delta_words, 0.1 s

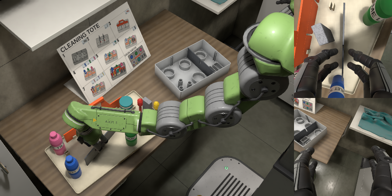R 572 944 1200, -64 67 39, 36 -18 91, 126, tips 18 -74 147, 18 74 147, -18 74 147, -18 -74 147. L -209 1119 620, 9 99 14, 84 0 -55, 22, tips 18 19 147, 18 -19 147, -18 -19 147, -18 19 147. Base. Camera 1204, 0 80 60, 100 1 0

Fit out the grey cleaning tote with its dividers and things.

R right 0i500500500m500500500 L right 1 down 16 away 1 close 1t500500500i500500500m500500500r500500500 B500500500
